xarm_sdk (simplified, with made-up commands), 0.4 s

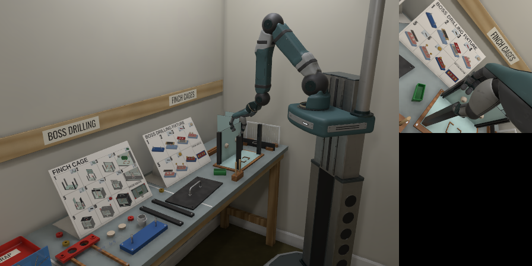R 312 -305 254, 3 -14 -99, 67 -73 12, 34, tips 15 22 124, 21 71 125, 4 71 125. Base. Camera 889 1299 798, -21 -93 -31, -97 23 -2
arm.set_servo_cartesian([311.8, -305.3, 254.1, 172.9, 3.9, 41.9])
arm.set_gripper_position(303)
arm.move_thumb(15.3, 22.0, 124.2)
arm.move_index(21.0, 71.4, 125.0)
arm.move_middle(3.9, 71.1, 125.4)
base.move(0.0, 0.0, 0.0)

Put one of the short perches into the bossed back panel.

arm.set_servo_cartesian([318.9, -262.3, 167.5, 169.0, 0.9, 43.4])
arm.set_gripper_position(302)
arm.move_thumb(15.2, 22.2, 124.2)
arm.move_middle(3.9, 71.2, 125.4)
